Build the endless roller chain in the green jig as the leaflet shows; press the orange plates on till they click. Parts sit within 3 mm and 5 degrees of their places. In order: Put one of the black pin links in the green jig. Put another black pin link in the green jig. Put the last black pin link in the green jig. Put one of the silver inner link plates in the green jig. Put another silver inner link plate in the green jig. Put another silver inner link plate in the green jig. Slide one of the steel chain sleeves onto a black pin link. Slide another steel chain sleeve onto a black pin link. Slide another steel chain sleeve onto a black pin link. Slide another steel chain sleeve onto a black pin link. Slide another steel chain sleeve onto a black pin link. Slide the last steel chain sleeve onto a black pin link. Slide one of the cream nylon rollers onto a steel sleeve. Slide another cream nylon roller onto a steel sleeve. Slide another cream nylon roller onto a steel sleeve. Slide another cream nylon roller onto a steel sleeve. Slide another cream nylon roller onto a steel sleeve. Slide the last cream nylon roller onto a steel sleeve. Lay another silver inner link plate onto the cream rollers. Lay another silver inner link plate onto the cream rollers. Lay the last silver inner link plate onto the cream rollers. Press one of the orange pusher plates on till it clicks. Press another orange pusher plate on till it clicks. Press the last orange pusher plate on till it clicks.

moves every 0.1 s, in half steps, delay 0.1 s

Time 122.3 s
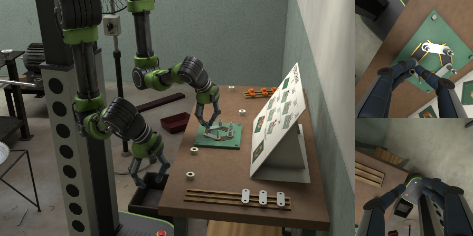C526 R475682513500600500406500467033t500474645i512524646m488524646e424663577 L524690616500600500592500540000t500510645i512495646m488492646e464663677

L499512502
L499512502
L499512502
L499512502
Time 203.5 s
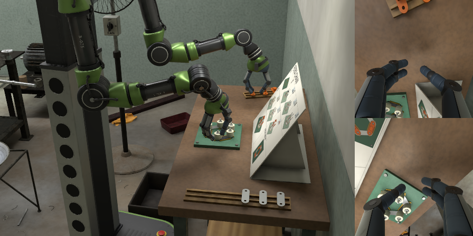C526 R531686582500600501412500453033t500474646i512524646m488525646e429638576 L580682678500600500594500465025t500522645i512480646m488479647e478637680

R528506364498526499500i500501500
R527508363497526501500
R528506364498526499500
R527506363497526501500
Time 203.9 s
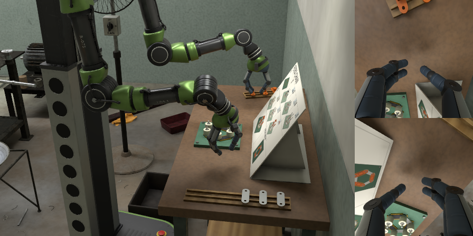C526 R535687562500600501406500465033t500474646i512524646m488525646e434638574 L580682678500600500594500465025t500522645i512480646m488479647e478637680

R528506364498526499500
R527506366498524499500
R526506368498524499500
R525506374498522499500
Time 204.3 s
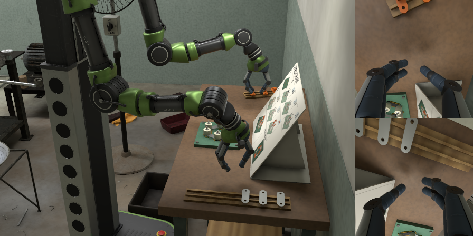C526 R541689536500600501402500481033t500474646i512524646m488525646e444636567 L580682678500600500594500465025t500522645i512480646m488479647e478637680

R522504389500518500500
R517504409500514500500
R512502436
R505500458497506501500
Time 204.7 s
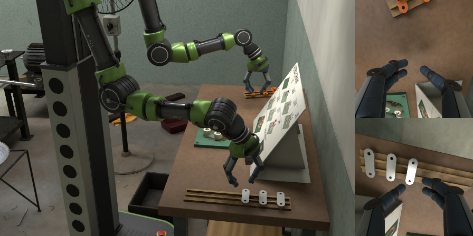C526 R545690519500600501400500491033t500474646i512524646m488525646e452633560 L580682678500600500594500465025t500522645i512480646m488479647e478637680

R503498481
hold
hold
hold
hold
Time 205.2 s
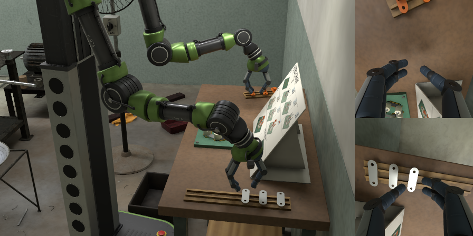C526 R545690516500600500400500492033t500474646i512524646m488525646e453632559 L580682678500600500594500465025t500522645i512480646m488479647e478637680

R498512499
R498524499
R499542497501498498500
R499548497
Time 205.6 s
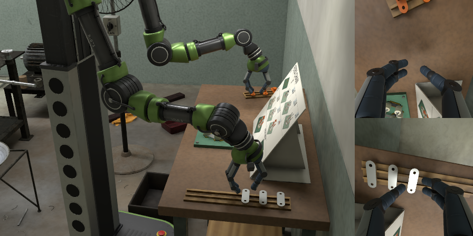C526 R545694516500600500400500492033t500474646i512524646m488525646e453632558 L580682678500600500594500465025t500522645i512480646m488479647e478637680

R498544499
R498532499500498500500t500505500i500496500m500496500
R497516501t500506500m500495500
R497506501500500500500t500506500i500496500
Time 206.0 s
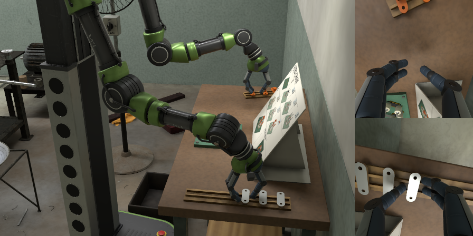C526 R546700515500600500400500490027t500478646i512522646m488522647e454632558 L580682678500600500594500465025t500522645i512480646m488479647e478637680

Rt500506500i500496500m500495500
R497500501500502500500t500506500i500496500m500495500
R497500501500502500500t500501499i500501500m500495500
Ri500501500m500495500
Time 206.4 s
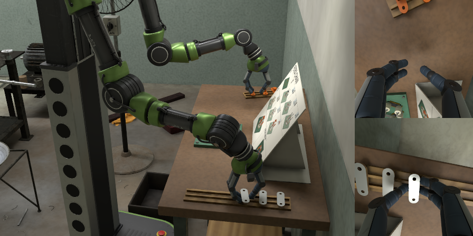C526 R546700516500600500400500491021t500481646i512520647m488517647e454632558 L580682678500600500594500465025t500522645i512480646m488479647e478637680

Rt500505498i500497499m500499499
Rt500509498i500494499m500498499
Rt500511497i500492498m500496498
Rm500494498
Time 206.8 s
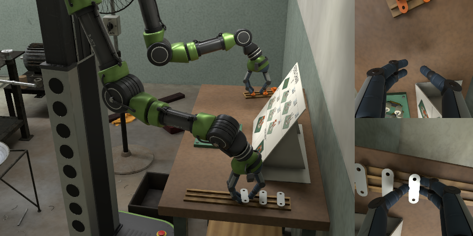C526 R545700515500600500400500492018t500483645i512520647m488517647e454632558 L580682678500600500594500465025t500522645i512480646m488479647e478637680

Rm500493497
R497498501
R497488501i500492498
R498476503
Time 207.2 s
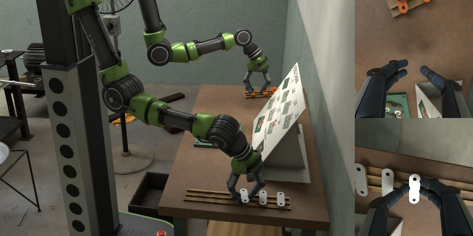C526 R545700516500600500400500492018t500484645i512520647m488517646e454632558 L580682678500600500594500465025t500522645i512480646m488479647e478637680

R496458514500496500500
R494446532500492500500
R487450563500484500500
R481462590500478500500
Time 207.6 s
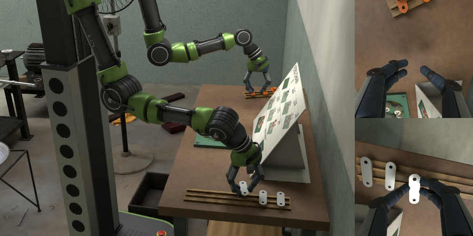C526 R545693519500600500401500489018t500483645i512519647m488517646e453633559 L580682678500600500594500465025t500522645i512480646m488479647e478637680

R478480614500472500500t500507498m500494498
R476486624500470500500t500508497m500493498
R476492629500468500500
R476492629500466500500
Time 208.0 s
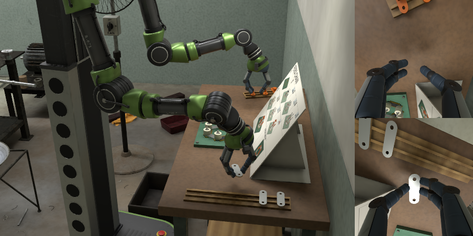C526 R541689540500600500404500471018t500483645i512519647m488517646e444636568 L580682678500600500594500465025t500522645i512480646m488479647e478637680

R476492629500464500500
R476492629502464501500t500506498i500493498m500494498
R474494628502464501500i500494498
R476494629503464499500i500493498
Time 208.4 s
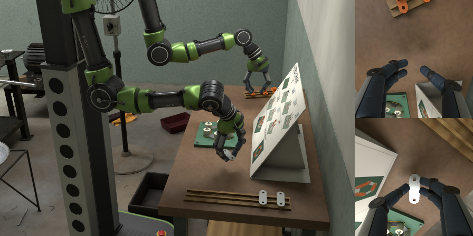C526 R537688563500600499413500451018t500483645i512519647m488517646e438638573 L580682678500600500594500465025t500522645i512480646m488479647e478637680

R476494629503464499500t500508498m500493498
R476492629503464499500
R476492629502464501500i500492497
R474492628500466500500t500508497
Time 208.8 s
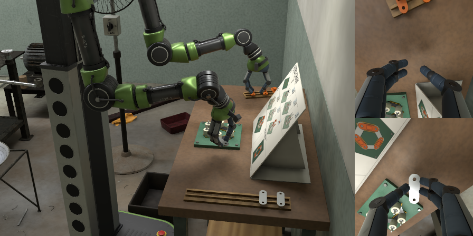C526 R534687582500600500423500436018t500483646i512519647m488517646e434638575 L580682678500600500594500465025t500522645i512480646m488479647e478637680

R475494623500470500500
R475496614503472499500
R480500596503478499500
R484506575502482501500
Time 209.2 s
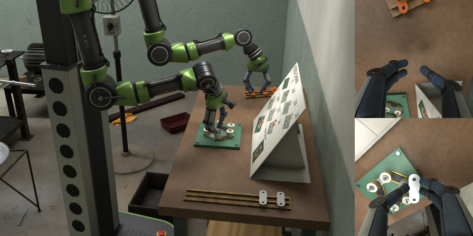C526 R530687605500600500438500422018t500483645i512519646m488517646e434638578 L580683678500600500594500465025t500522645i512480646m488479647e478637680

R490512546t500507498i500494498m500494498
R495514523502494501500t500505498i500495498m500495498
R499512506
hold
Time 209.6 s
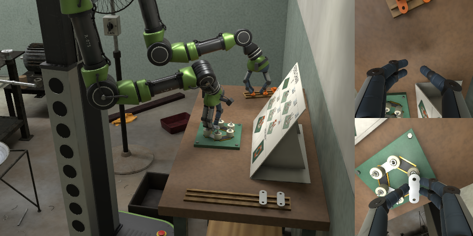C526 R529689611500600500442500419018t500483646i512519646m488517646e434638578 L580683678500600500594500465025t500522645i512480646m488479647e478637680

Rt500506498i500495499
hold
hold
R498498499501498498500
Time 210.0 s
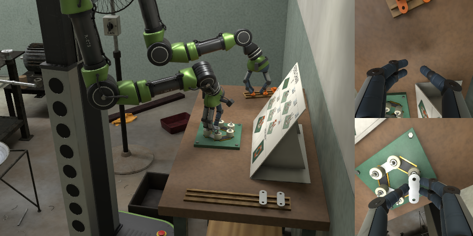C526 R529689611500600500442500419018t500482645i512519646m488517646e434638578 L580682678500600500594500465025t500522645i512480646m488479647e478637680

R500498496499494497500
R501500494498492499500
R500502496
R499504497
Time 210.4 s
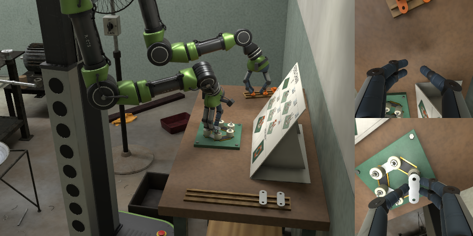C526 R529690611500600500445500417018t500482645i512519646m488517646e435638578 L580683678500600500594500465025t500522645i512480646m488479647e478637680

R498508499
R497510501
R497510501
R496508500
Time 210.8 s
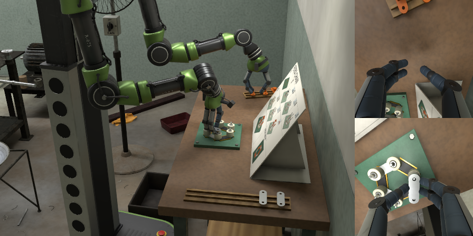C526 R530691611500600500445500417018t500482645i512519646m488517646e435638578 L580683678500600500594500465025t500522645i512480646m488479647e478637680

hold
hold
hold
R498498499t500505499i500496499m500497499
Rt500502500i500499500m500499500
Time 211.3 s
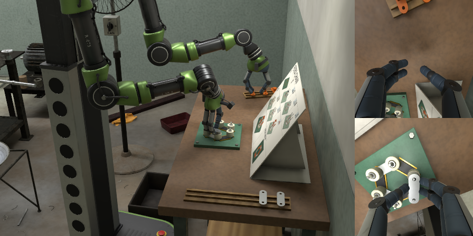C526 R529692611500600500445500417018t500482645i512519646m488517646e435638578 L580683678500600500594500465025t500522645i512480646m488479647e478637680

Rt500499500i500501500m500501500
Rt500498500i500502500m500502500
Rt500497500i500503500m500503500
R497496501t500496500i500504500m500504500
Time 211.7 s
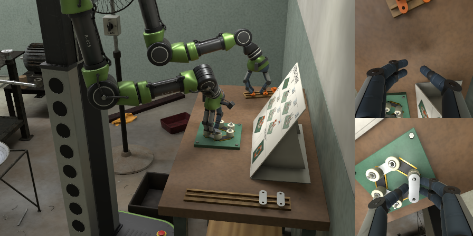C526 R529692611500600500445500417022t500481646i512521647m488518646e435638578 L580683678500600500594500465025t500522645i512480646m488479647e478637680

R497486501t500494500m500505500
R498474496
R501456484500504500500m500503500
R504446467501510498500
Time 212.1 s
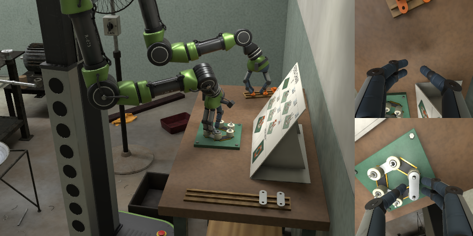C526 R529689610500600500445500417032t500475646i512524647m488523646e435638578 L580683678500600500594500465025t500522645i512480646m488479647e478637680

R509452437500518500500
R514466410500522500500
R517482386500528500500
R520492373500530500500
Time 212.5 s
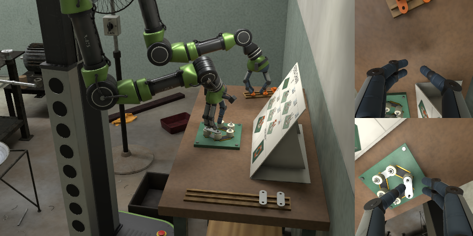C526 R531682599500600500437500423033t500474646i512524647m488524646e435638577 L580683678500600500594500465025t500522645i512480646m488479647e478637680

R522500367500534500500
R525502367500534500500
R528502369498536499500
R530502370498536499500
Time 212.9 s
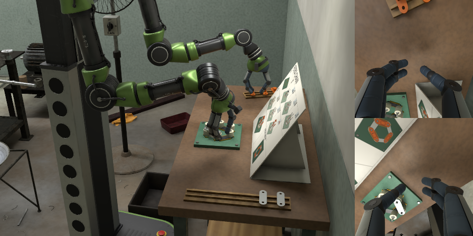C526 R536682577500600501423501437033t500474646i512524647m488524646e437638574 L580682678500600500594500465025t500522645i512480646m488479647e478637680

R533506372497538501500
R538506372498538499500
R542510373498538499500
R544510374498536499500
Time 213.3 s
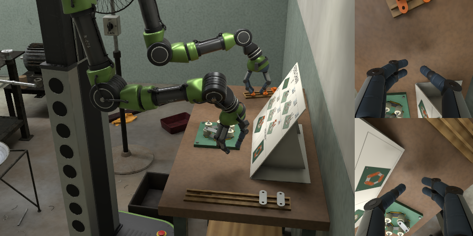C526 R542683555500600500410501455033t500474646i512524647m488524646e444636570 L580682678500600500594500465025t500522645i512480646m488479647e478637680

R545512375500536500500
R547512376500534500500
R548512379498532499500
R545512387498530499500
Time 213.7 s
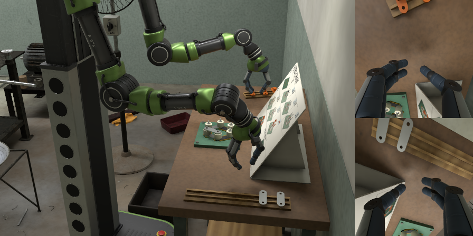C526 R550685533500600501403500475033t500474646i512524647m488524646e455632562 L580682678500600500594500465025t500522645i512480646m488479647e478637680

R538512401498524499500
R530514422498520499500
R519516448498512499500
R509516470498508499500
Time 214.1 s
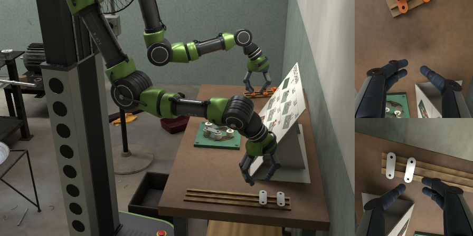C526 R557688517500600501401500489033t500474646i512524647m488524646e463627555 L580682678500600500594500465025t500522645i512480646m488479647e478637680

R503510488
R500504496
hold
hold
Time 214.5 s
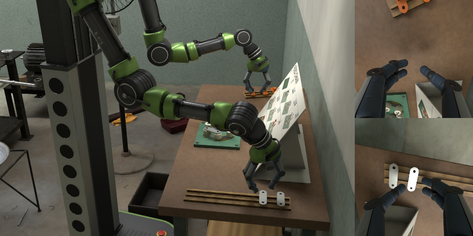C526 R558690514501600500400501492033t500474646i512524647m488524646e464627554 L580682678500600500594500465025t500522645i512480646m488479647e478637680

R497510501
R498524499
R499542497499498502500
R500548496
R499544497
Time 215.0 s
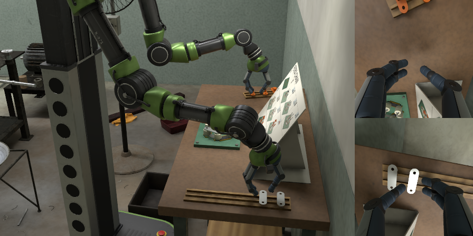C526 R558695513500600500400500491033t500474646i512524647m488524646e466626553 L580682678500600500594500465025t500522645i512480646m488479647e478637680

R498530499t500506499i500496500m500496500
R497516501i500495500
Rt500506500i500495500m500496500
Rt500505500i500495500m500496500
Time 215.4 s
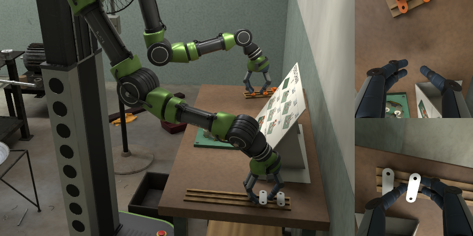C526 R558700513500600500400500491025t500479645i512521647m488521646e467625552 L580682678500600500594500465025t500522645i512480646m488479647e478637680

R497500501500502500500t500502500i500499500m500496500
R497500501t500499500m500496501
Rm500496500
Rm500495500
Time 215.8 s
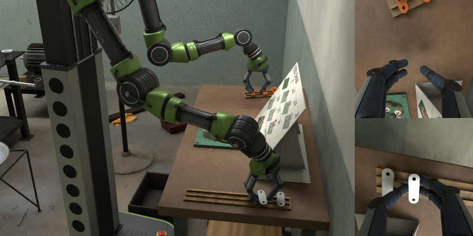C526 R558700513500600500400500492021t500480646i512520647m488517647e467625553 L580682678500600500594500465025t500522645i512480646m488479647e478637680

Rm500494500
Rt500502499i500498499m500499499
Rt500506498i500495498m500497498
Rt500510497i500493498m500495498
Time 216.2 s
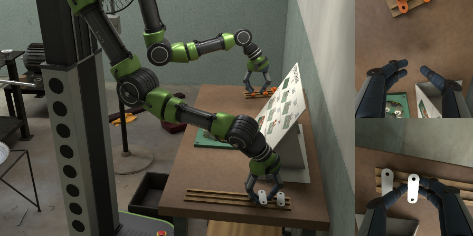C526 R558700513500600500400500492021t500479646i512519647m488515647e467625553 L580682678500600500594500465025t500522645i512480646m488479647e478637680

R499496502m500494498
R497486501
R496474502
R495452511501492498500
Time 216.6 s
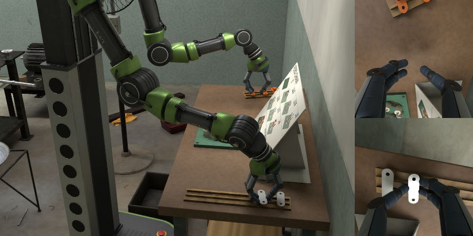C526 R558699513500600500400500492018t500482645i512518646m488516647e466625553 L580682678500600500594500465025t500522645i512480646m488479647e478637680

R491436525501484498500t500504499i500496499m500495498
R483436550500472500500
R475448574500464500500t500505498
R465468601500456500500t500507498i500495499m500494498
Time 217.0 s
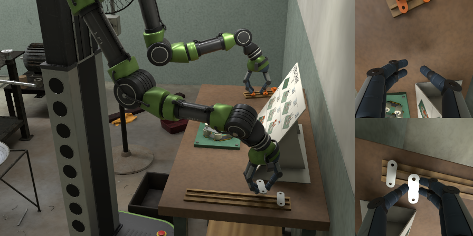C526 R557690518500600500402500481019t500481645i512518646m488515646e462629556 L580682678500600500594500465025t500522645i512480646m488479647e478637680

R462480618502450501500i500494498
R456488626502446501500t500508497m500493498
R458488627502442501500
R458490627500440500500
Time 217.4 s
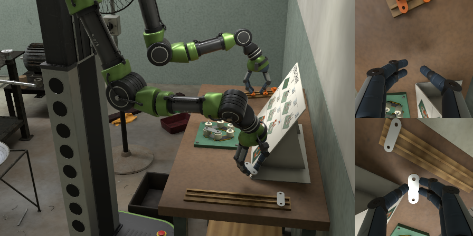C526 R550686538500600500411500453018t500482645i512518646m488515647e454633564 L580682678500600500594500465025t500522645i512480646m488479647e478637680

R460490628502438501500
R462492632502438501500
R465492631502436501500
R466494632502436501500
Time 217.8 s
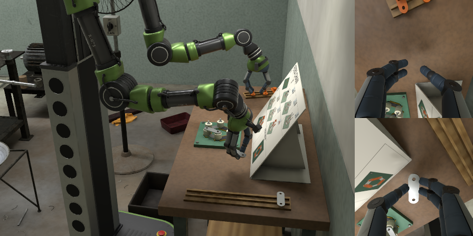C526 R544685560500600499434500425018t500482645i512518646m488516647e448635570 L580682678500600500594500465025t500522645i512480646m488479647e478637680

R467494631502436501500
R471494633502436501500
R474496632502436501500
R476496632503438499500
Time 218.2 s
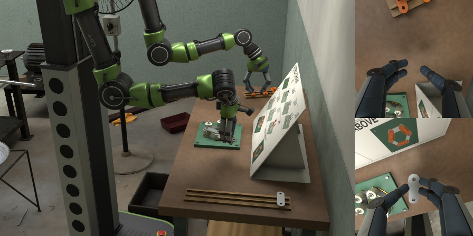C526 R539684583500600499467499406018t500482645i512518646m488516647e447636575 L580682678500600500594500465025t500522645i512480646m488479647e478637680

R478496633503440499500
R480498634502442501500
R480498634502442501500
R482500630502446501500
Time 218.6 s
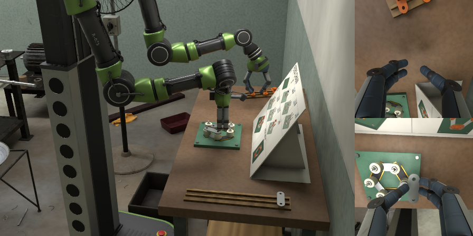C526 R535684606500600499503499400018t500482645i512518646m488516647e451635580 L580682678500600500594500465025t500522645i512480646m488479647e478637680

R483502621502452501500
R487512600502460501500
R488524575501468498500
R491528544501480498500t500506498
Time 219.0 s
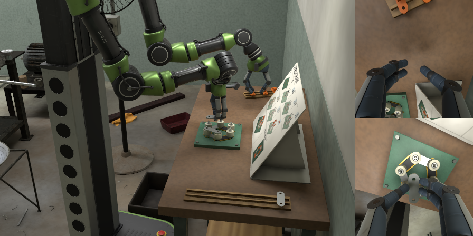C526 R533685626500600500531500405018t500482645i512518646m488516647e456632586 L580683678500600500594500465025t500522645i512480646m488479647e478637680

R494526520501488498500t500504499i500496499m500494498
R497516505
hold
hold
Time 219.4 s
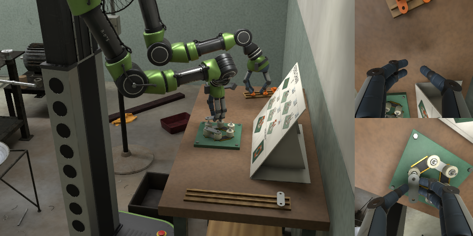C526 R533689631500600500538500407019t500481645i512518646m488515647e457632587 L580683678500600500594500465025t500522645i512480646m488479647e478637680

hold
R498498499
R501498498502494501500
R502498497502490501500
R502500497500490500500
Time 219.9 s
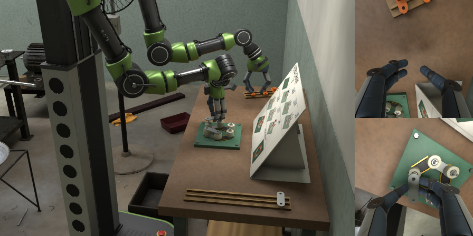C526 R533689631500600500538500408019t500481645i512518646m488515647e457632587 L580683678500600500594500465025t500522645i512480646m488479647e478637680

R500502496
R499506497
R498508499
R498510499
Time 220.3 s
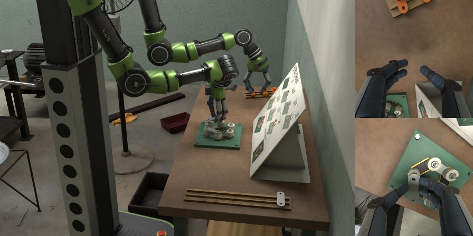C526 R533690630500600500542500409019t500481645i512518646m488515647e458631587 L580683678500600500594500465025t500522645i512480646m488479647e478637680

R498510499
hold
hold
hold
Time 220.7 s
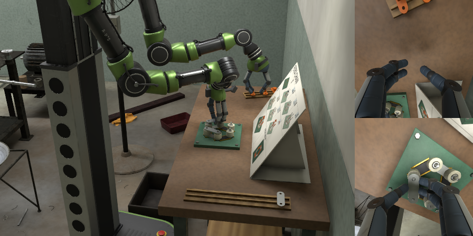C526 R533692630500600500542500409019t500481645i512518646m488515647e459631587 L580683678500600500594500465025t500522645i512480646m488479647e478637680

hold
Rt500502499i500498499m500497499
Rt500501500i500499500m500499500
R497496501t500499500i500502500m500502500
Rt500497500i500503500m500503500
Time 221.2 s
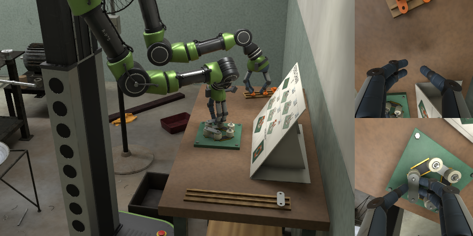C526 R533692630500600500542500409020t500481645i512518646m488516647e459631587 L580683678500600500594500465025t500522645i512480646m488479647e478637680

Rt500496500i500504500m500504500
R497496498t500495500i500505500m500507500
R497488498
R499476494i500502500
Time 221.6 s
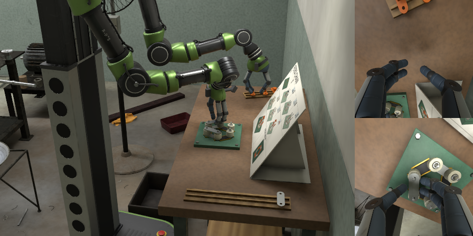C526 R533691630500600500542500409030t500476645i512523646m488521647e458631587 L580683678500600500594500465025t500522645i512480646m488479647e478637680

R502464478500508500500
R505458454500516500500
R511466419500528500500
R514480391500538500500
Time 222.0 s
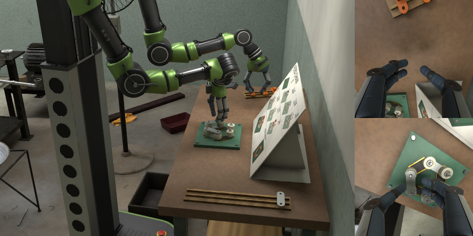C526 R534686626500600500537500407033t500475645i512524647m488524647e457632585 L580683678500600500594500465025t500522645i512480646m488479647e478637680

R519492372500548500500
R521496365500552500500
R521498365500554500500
R520498364500556500500
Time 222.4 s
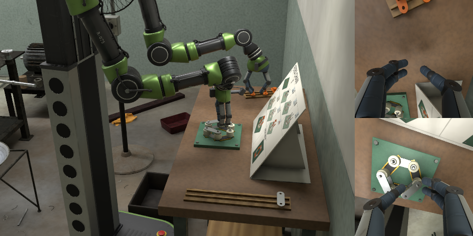C526 R538684605500600501510501401033t500475645i512524647m488524647e453634578 L580683678500600500594500465025t500522645i512480646m488479647e478637680

R520500364497558501500
R520498364498560499500
R522498363498560499500
R520500364498560499500
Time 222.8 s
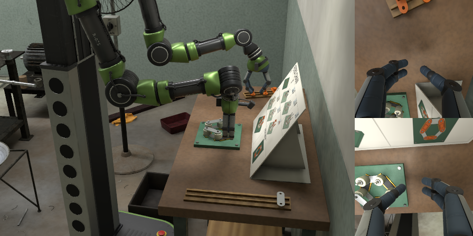C526 R542684581500600501476501403033t500475645i512524647m488524647e451634572 L580683678500600500594500465025t500522645i512480646m488479647e478637680

R521500365498562499500
R521498365498562499500
R521498365498562499500
R521498365499562502500
